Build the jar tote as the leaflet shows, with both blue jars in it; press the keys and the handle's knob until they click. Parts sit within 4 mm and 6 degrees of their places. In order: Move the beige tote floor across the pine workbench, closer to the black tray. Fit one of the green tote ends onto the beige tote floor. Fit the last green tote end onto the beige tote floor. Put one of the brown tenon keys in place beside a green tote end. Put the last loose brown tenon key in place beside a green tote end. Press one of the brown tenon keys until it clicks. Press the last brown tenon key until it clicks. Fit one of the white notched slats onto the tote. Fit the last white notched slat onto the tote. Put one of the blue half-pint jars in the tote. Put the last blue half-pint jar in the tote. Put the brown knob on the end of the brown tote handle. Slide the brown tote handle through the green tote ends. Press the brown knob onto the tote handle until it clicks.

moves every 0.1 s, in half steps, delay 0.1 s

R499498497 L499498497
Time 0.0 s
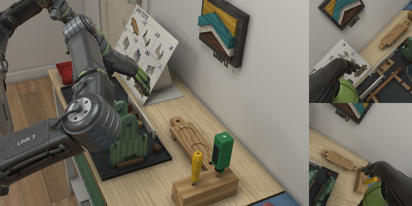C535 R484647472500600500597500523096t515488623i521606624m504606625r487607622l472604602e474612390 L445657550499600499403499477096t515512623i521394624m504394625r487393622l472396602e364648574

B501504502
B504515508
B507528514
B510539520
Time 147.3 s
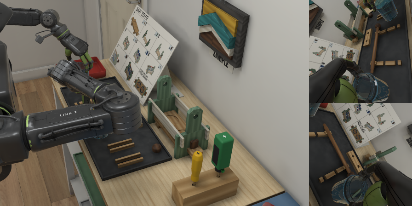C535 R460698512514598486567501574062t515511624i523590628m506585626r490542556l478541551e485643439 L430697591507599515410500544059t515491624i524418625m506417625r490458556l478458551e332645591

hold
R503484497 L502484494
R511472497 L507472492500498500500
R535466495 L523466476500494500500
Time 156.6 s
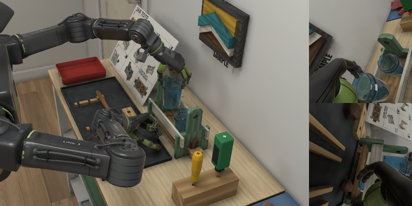C535 R508715497577561483521502598046t515517624i524577625m506578625r490540566l479539560e487660412 L522679531504599516401501517059t515491624i524418625m506417625r490458556l478458551e435647572

hold
hold
hold
R502510501501500498500 L498510499499500502500
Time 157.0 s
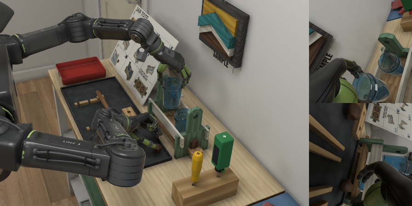C535 R508715497577561483521502598046t515517624i524577625m506578625r490540566l479539560e487660412 L522679532504599516401502517059t515491624i524418625m506417625r490458556l478458551e435647573

R504524501501498496500 L498526499
R500530500e498514506 L498538499499500502500
R498524499 L498542499
R498520499 L498544499
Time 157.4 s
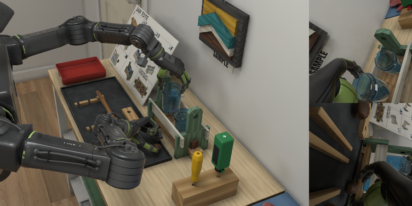C535 R509720497578560483520501598046t515517624i524577625m506578625r490540566l479539560e486662412 L522685532503599515401500517059t515491624i524418625m506417625r490458556l478458551e435649573

R498520499 L496544499
R498510499 L498538499
L498530499
L498520499
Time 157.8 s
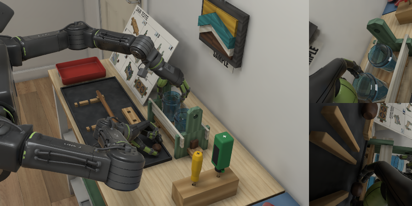C535 R509723497578560484520501598046t515517624i524577625m506578625r490540566l479539560e486664413 L522695532503599515401500517059t515491624i524418625m506417625r490458556l478458551e434655573

R498498499 L499514497
hold
L496500499
hold
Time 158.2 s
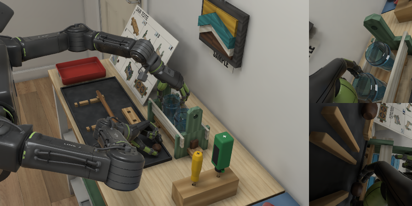C535 R509723497578560484520501598046t515517624i524577625m506578625r490540566l479539560e486664413 L522697532503599515401500517059t515491624i524418625m506418625r490458556l478458551e434657573

hold
R498500499t500505500i500495500m500495500 L498500499t501483499i499509500m500508499
Lt500494500i500503500m500503500
Rt500505500i500495500m500495500 Lt500501500i500499500m500499500
Rt500504500i500495500m500495500 Lt500503500i500497500m500497500
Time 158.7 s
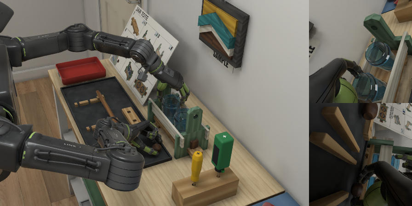C535 R509723497578560484520501598039t515520624i524574625m506574625r490540566l479539560e486665413 L522697532503599515401501517059t515492624i524417626m506417625r490458556l478458551e434657573

Rt500503500i500495500m500495500 Lt500505500i500495500m500495500
Rt500503500i500495500m500495500 L498500499t500512500i500487500m500486500r500500503l500502504
Rt500504500i500494500m500495500 Lt500510500i500486499m500489500r500501504l500501503
Rt500504500i501494500m500495500 Lt500504500i500493500r500502507l501502506
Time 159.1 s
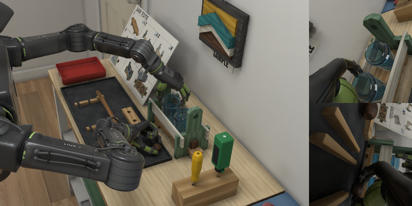C535 R509723497578560484520501598030t515524624i523569626m506568625r490540566l479539560e486665413 L522698532503599515401500517074t515499625i524410626m506410626r490458557l478459552e434657573

Rt500499500i501499500m500495500 Ll501500503
Rt500507499i500496499m500497499r500500499l500500499 Li500502500r500499503l500500503
R499498497t501515496i499493497m500495497r500500497l500500497 L498494499t500495500i500505500m500506500r500500503l500500503
R500480500t502522494i499490497m500493496l501500497 L498476499t500488500i500511500m500512500l501501503
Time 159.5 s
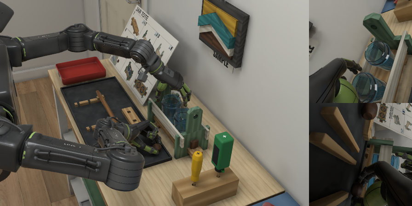C535 R509723497578560484520501598027t515524625i524567626m506564626r490540566l479539560e486665413 L522698532503599515401500517085t515503625i524403626m506403625r490459564l478460557e434657573

R500462500t502517495i499492498m500494497r500500497 L498458499t500489500i500512500m500512500e505474497
R500456500504502501500t501512497i499493498m500496498r500500497l501501497 L495452496500504500500t500489500i500511500m500512500
R499462497508504507500i498492498r500500497 L487458494502510501500t500490500i500511500m500512500
R500472494513508513500r500500497l500500498 L474470489505520504500t500490500i500512500m500512500
